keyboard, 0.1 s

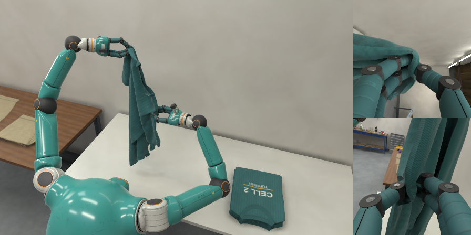R -92 794 1106, -89 9 45, 42 -25 88, 0, tips 0 -8 146, 12 4 148, -12 4 147. L -208 506 1202, 94 18 30, 22 -97 -9, 0, tips 0 4 147, 12 -7 147, -12 -6 148. Base. Camera 1319, 1 60 80, 100 -2 0

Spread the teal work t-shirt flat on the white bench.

R> d8 r6 w1 i2 e2 l1 L> a2 f2 w4 k1 q2
